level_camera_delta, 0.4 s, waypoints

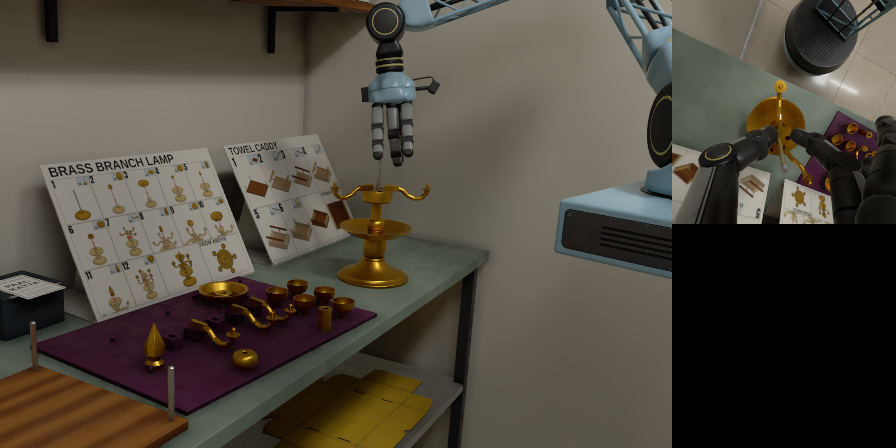R 141 198 1535, 14 98 -13, -15 -11 -98, 15, tips 0 -20 176, 30 118 162, 0 19 178, -30 119 162. Camera 476, 1 23 97, 100 -5 0

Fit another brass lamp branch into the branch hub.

R471489425502513503501t500500500i500506495m500500500r500506495
